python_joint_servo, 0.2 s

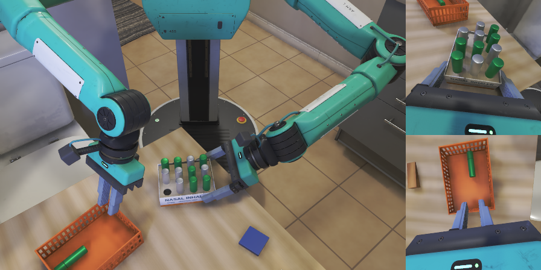R joints 108 20 -117 76 -92 76 96, 753 -168 97, 30 -26 -92, -66 -75 0, 22. L joints 74 39 -87 92 -58 36 -55, 641 24 24, 11 -85 -51, -99 -13 0, 97. Torso joints 492. Camera 1116 22 696, -68 0 -74, 0 100 0
right.servo_j([1.884, 0.354, -2.048, 1.325, -1.606, 1.324, 1.677])
right.gripper.move(0.022)
left.servo_j([1.286, 0.678, -1.523, 1.606, -1.007, 0.623, -0.967])
left.gripper.move(0.097)
torso.move(0.492)

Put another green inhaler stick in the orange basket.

right.servo_j([1.896, 0.355, -1.982, 1.401, -1.456, 1.370, 1.686])
left.servo_j([1.289, 0.676, -1.528, 1.605, -1.012, 0.622, -0.960])
left.gripper.move(0.092)
